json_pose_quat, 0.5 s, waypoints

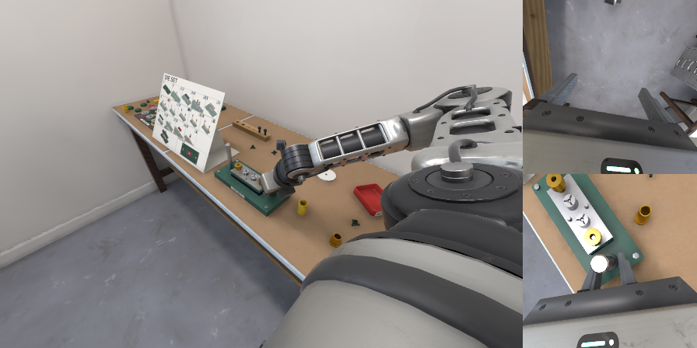R 372 -393 839, 46 -20 -86, -39 -92 0, 28. L 450 187 1143, 0 0 -100, 0 100 0, 110. Base. Head -46 40. Camera 99 -61 1265, 53 -55 -64, -72 -70 0
{"right": {"position": [0.372, -0.393, 0.839], "rotation": [0.053, 0.947, -0.191, 0.254], "gripper": 0.028}, "left": {"position": [0.450, 0.187, 1.143], "rotation": [0.000, -0.001, 1.000, 0.000], "gripper": 0.110}, "base": [0.000, 0.000, 0.000], "head": [-0.800, 0.700]}

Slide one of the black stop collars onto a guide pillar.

{"right": {"position": [0.372, -0.393, 0.821], "rotation": [0.052, 0.947, -0.190, 0.254], "gripper": 0.000}, "left": {"position": [0.450, 0.187, 1.144]}, "head": [-0.799, 0.700]}
